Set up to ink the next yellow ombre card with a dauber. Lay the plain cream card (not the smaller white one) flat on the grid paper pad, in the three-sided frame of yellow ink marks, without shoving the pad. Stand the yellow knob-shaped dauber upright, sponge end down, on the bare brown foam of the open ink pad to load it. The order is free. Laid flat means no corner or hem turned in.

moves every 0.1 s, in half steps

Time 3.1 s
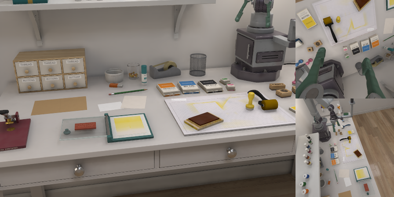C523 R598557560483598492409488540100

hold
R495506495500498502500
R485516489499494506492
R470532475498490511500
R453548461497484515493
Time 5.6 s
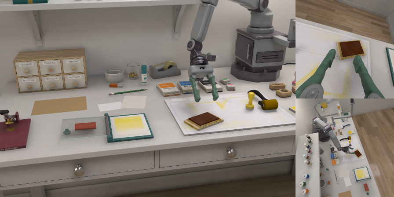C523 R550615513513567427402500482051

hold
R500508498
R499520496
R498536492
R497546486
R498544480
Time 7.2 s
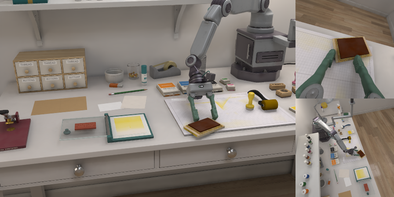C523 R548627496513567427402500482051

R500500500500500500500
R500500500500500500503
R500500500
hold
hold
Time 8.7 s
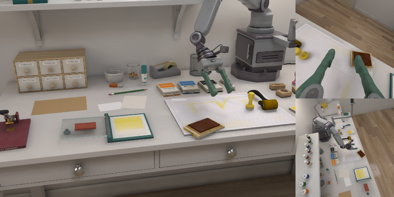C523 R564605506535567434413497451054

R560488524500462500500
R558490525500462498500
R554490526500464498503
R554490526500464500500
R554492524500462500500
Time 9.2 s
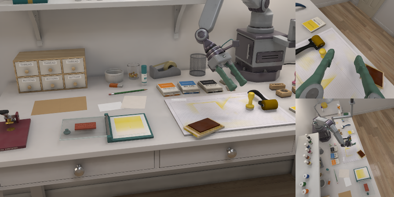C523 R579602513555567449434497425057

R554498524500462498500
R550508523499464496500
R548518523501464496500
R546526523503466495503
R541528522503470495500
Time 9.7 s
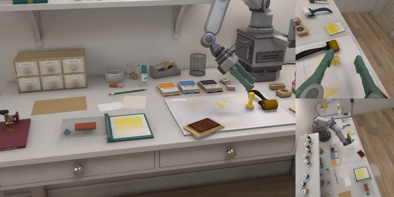C523 R591604519569565469460498408058

R531522514502476498500
R520514508502484500500
R509508504
hold
hold
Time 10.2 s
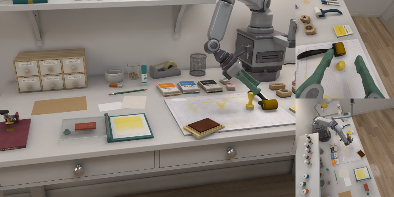C523 R597608522574565481475500403060

hold
R498508502
R498518502500500498494
R498534502
R501546504500500500487
R501548504
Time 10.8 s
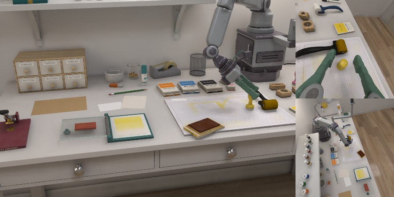C523 R597615522574564481475501403046

R498542502498500502496
R498530500
R500518500500500500500
R500508500
hold
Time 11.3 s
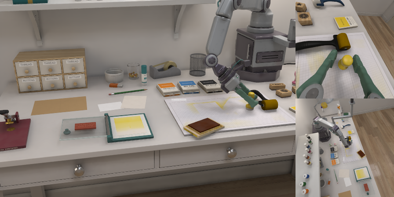C523 R597622523574564481475500403042

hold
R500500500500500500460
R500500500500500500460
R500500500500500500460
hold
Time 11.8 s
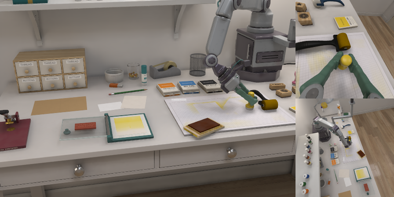C523 R597622523574564481475500403010

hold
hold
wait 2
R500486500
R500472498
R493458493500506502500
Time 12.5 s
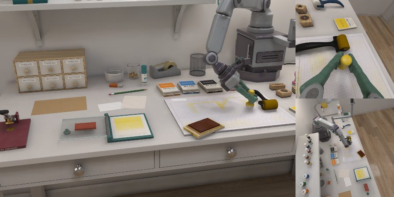C523 R597619523574564481475500403010

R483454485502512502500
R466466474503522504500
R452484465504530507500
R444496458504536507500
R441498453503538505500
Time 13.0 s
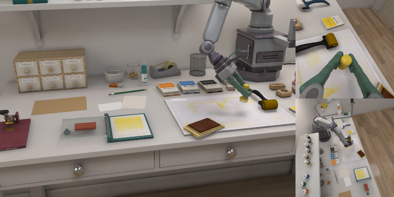C523 R588612515565568467455501411011

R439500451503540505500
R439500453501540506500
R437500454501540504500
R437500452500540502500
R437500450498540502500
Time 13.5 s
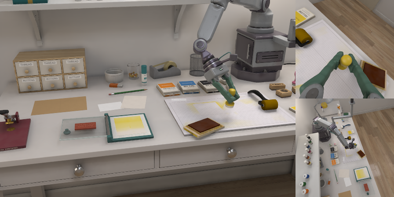C523 R571612502548571448426501433010

R437498452496540503500
R437498452496540501500
R437498452496540499500
R435500452493538497500
R437500454491538498500
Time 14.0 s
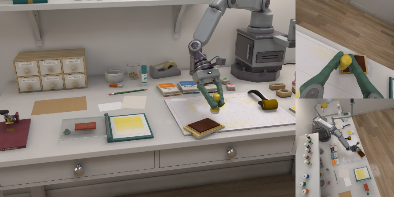C523 R554612489526569432407500464009

R447508462491532498500
R461516469491524498500
R476526481494514499500
R490530492
R498524498
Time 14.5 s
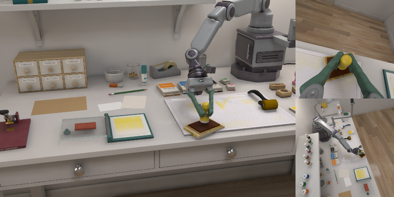C523 R545617482514564425402500482009

R500514500
hold
R500502500
hold
hold
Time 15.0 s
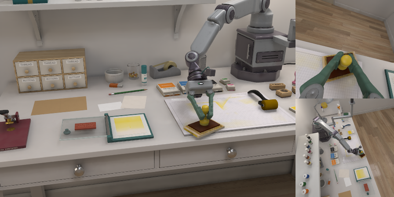C523 R545618482514564425402500481009

R500502500500502500540
R500502500500502500540
R500500500500500500540
R500500500500498500527
R500500500
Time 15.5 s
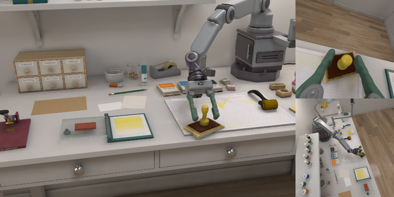C523 R545619482514564425402500482055

hold
R500496502
R499488504
R498476509
R497462517
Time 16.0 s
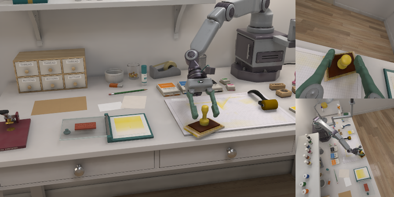C523 R545616483514564425402500482055

R496446521500500500503
R497436523
R498440521
R499456515
R500474508
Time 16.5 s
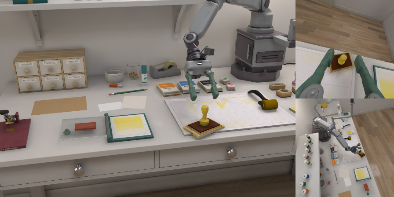C523 R544602488514564425402500482058

hold
hold
hold
R493502506502506500503
R486504511504512499505
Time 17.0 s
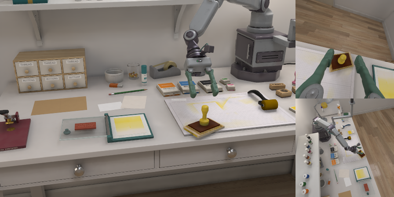C523 R544601489513565425401500483061

R477508519507520496500
R469512529509526494503
R462512534511532494500
R459514537511534496503
R459516537511536496500
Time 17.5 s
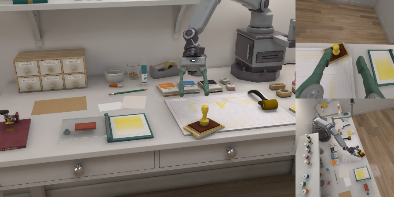C523 R535604497498571429400505508069

R457514537511536496503
R457514539510536498500
R457516539510536498503
R457516539510536498500
R457514539508538500503
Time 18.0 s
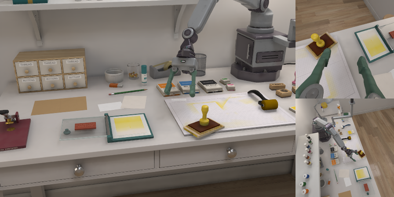C523 R523608507478577440409506541075

R457514539507536503500
R457514539507536503503
R455516542507538503500
R455514542505538503503
R455514542503538504500
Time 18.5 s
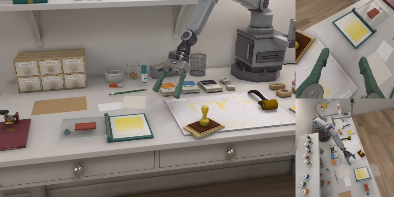C523 R511612518458579456428501570084

R455514542503536505503
R455514542504536507500
R455514542502538508503
R457512539500538508500
R457512539500536508503
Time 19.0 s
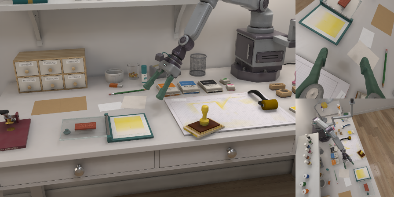C523 R500615529441577475456497590090

R457514539498536511500
R457514541498536511503
R459512539497534513500
R459512539497534513503
R461512537495534513500
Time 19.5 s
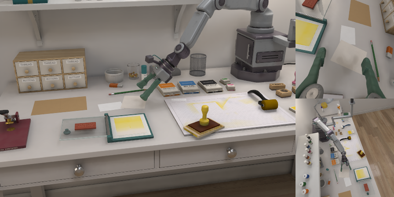C523 R488619540429570494488496599099

R466510534495530513500
R477506525496522511500
R485504515497514507500
hold
hold
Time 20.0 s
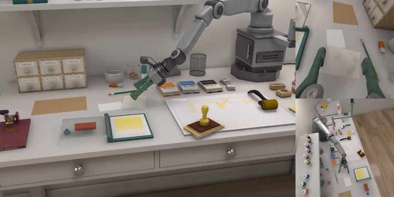C523 R482621546424564505507500600099

R500500500
hold
R500502500
R500510500
R498520500
R496530501
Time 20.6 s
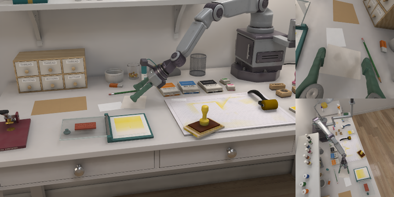C523 R482623546424564505506500600099

R496534501
R500528502
R500520500500498500500
R500514498
R500510500
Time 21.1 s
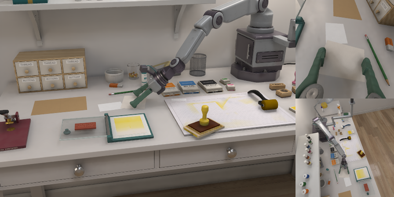C523 R482629546423564504506500600099

hold
R502506502500500500500
hold
hold
R502512502
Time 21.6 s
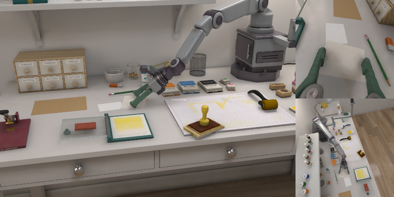C523 R481629546423564504506501600099

R502518502502500500495
hold
R505516505502500498493
R507510507
R507504507502500498494
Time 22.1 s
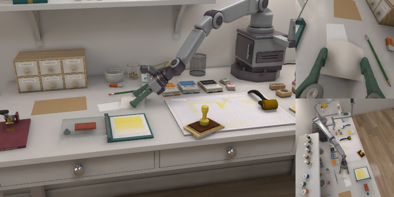C523 R482629545423563504505501600088

hold
R503504504502500498495
R502502502
R504500501
R504500501
